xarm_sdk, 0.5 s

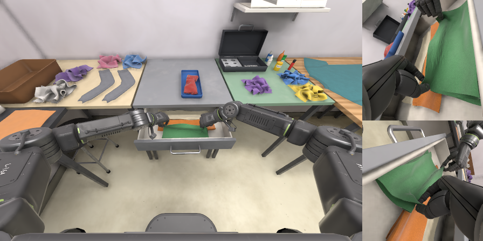R 565 -125 721, 37 0 -93, -11 99 -4, 0, tips 12 34 103, 15 45 104, 5 38 52, -9 36 47, -18 35 43. L 573 91 723, 27 0 -96, -63 76 -18, 0, tips 13 -34 103, 14 -47 104, 5 -38 53, -9 -36 47, -18 -35 43. Base. Head 0 49. Camera 132 0 1267, 66 0 -75, 0 -100 0
right.set_servo_cartesian([564.7, -125.3, 721.4, -177.5, 21.8, -172.9])
right.set_gripper_position(0)
right.move_thumb(12.3, 34.2, 103.2)
right.move_index(14.7, 45.5, 104.2)
right.move_middle(5.3, 37.8, 52.4)
right.move_ring(-8.9, 35.9, 46.9)
right.move_little(-18.3, 35.1, 42.7)
left.set_servo_cartesian([572.9, 91.1, 722.5, -169.6, 12.0, -138.4])
left.set_gripper_position(0)
left.move_thumb(13.0, -34.3, 103.5)
left.move_index(13.6, -46.9, 104.4)
left.move_middle(5.3, -37.8, 52.9)
left.move_ring(-8.7, -36.2, 47.2)
left.move_little(-18.3, -34.7, 42.9)
base.move(0.0, 0.0, 0.0)
head.move(0.0, 48.8)

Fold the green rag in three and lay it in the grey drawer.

right.set_servo_cartesian([567.3, -126.2, 721.3, -177.4, 22.0, -172.9])
right.move_thumb(13.2, 29.1, 104.2)
right.move_index(13.5, 49.5, 105.2)
right.move_middle(5.3, 37.8, 57.5)
right.move_ring(-8.9, 33.8, 54.0)
right.move_little(-18.3, 34.1, 46.8)
left.set_servo_cartesian([576.6, 92.2, 721.8, -169.5, 12.1, -138.3])
left.move_thumb(13.1, -30.2, 103.5)
left.move_index(13.6, -48.9, 104.5)
left.move_middle(5.3, -35.8, 58.9)
left.move_ring(-8.7, -34.2, 53.2)
left.move_little(-17.3, -32.7, 48.9)
